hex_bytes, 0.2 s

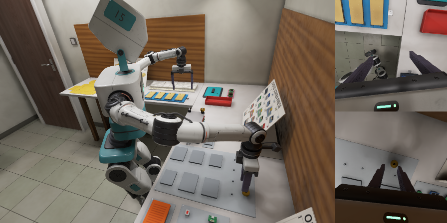R 256 660 503, 0 100 0, -24 0 -97, 42. L 63 536 1261, 0 100 0, 99 0 -13, 122. Base. Camera 1516, -5 50 86, 100 9 0

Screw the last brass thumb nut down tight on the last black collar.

8578758308137EE7B2AC68008008008008008000C9800800800
